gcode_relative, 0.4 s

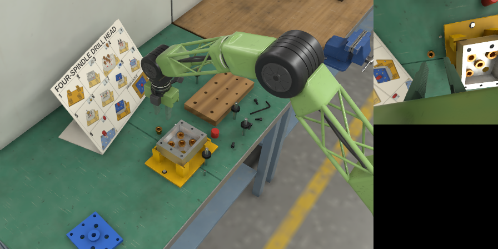R 1006 -125 101, -1 0 -100, -100 3 1, 36. Base. Camera 426 695 1202, 33 -57 -75, -86 -51 0

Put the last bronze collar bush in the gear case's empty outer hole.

G91 G1 X12.9 Y-3.7 Z-38.1 A-0.1 B-0.3 C-5.3 S36.0
